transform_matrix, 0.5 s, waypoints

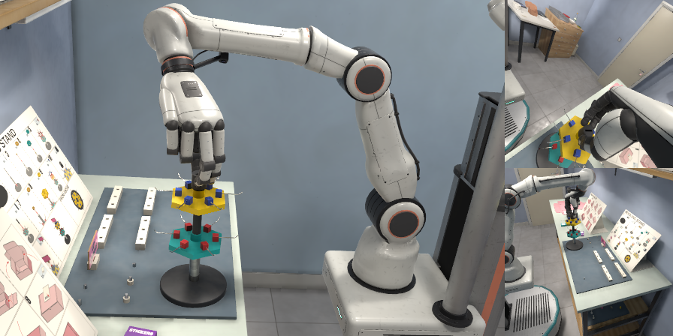R 530 137 281, -3 2 -100, -37 93 3, 21, tips 21 45 176, 34 85 178, 9 89 178, -14 57 86, -30 57 78. Base. Camera 543 1111 721, -11 -91 -40, -99 8 9
matrix: -0.931 -0.365 -0.025 0.530 -0.366 0.931 0.019 0.137 0.017 0.027 -0.999 0.281; gripper: 0.021; thumb: 0.021 0.045 0.176; index: 0.034 0.085 0.178; middle: 0.009 0.089 0.178; ring: -0.014 0.057 0.086; little: -0.030 0.057 0.078
base: 0.000 0.000 0.000

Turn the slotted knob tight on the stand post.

matrix: -1.000 -0.024 -0.018 0.529 -0.025 0.999 0.020 0.138 0.018 0.021 -1.000 0.281; gripper: 0.006; thumb: 0.022 0.056 0.173; index: 0.033 0.079 0.176; middle: 0.008 0.083 0.176; ring: -0.014 0.058 0.081; little: -0.030 0.059 0.073
